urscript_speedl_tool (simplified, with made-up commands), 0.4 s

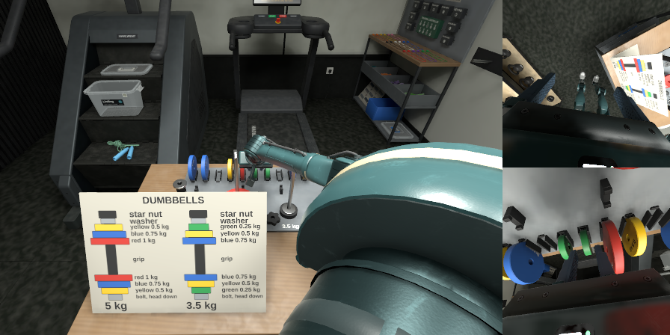R 15 573 710, -1 81 59, -100 0 -1, 32. L -508 161 120, 0 100 0, 66 0 75, 110. Base. Head -49 39. Camera 657, 0 63 78, 100 0 0

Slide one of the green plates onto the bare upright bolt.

right: speedl(in_tool([0.001, -0.001, 0.068, 0.00, 0.00, 0.00]), a=5)
right: rq_move(180)
left: speedl(in_tool([0.000, 0.000, 0.000, 0.00, 0.00, 0.00]), a=5)
left: rq_move(0)
set_base([0.000, 0.000, 0.000])
set_head([0.00, 0.00])
